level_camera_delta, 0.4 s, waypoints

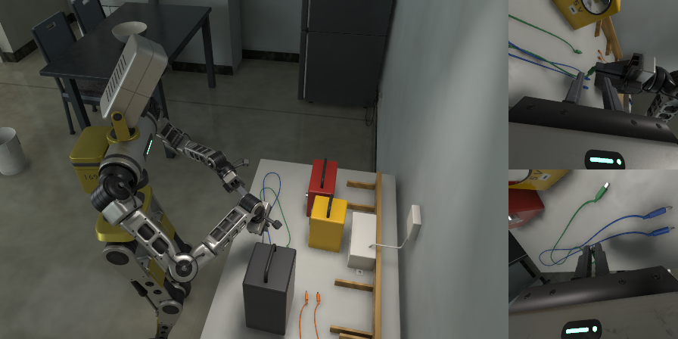R 7 1160 998, 23 91 34, -35 40 -85, 8. L -49 1125 1098, 61 39 -69, -15 -79 -59, 32. Base. Camera 1274, -2 66 75, 100 3 0

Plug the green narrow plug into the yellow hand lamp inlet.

R502486518506471493492 L505521463482503500500 B500501499
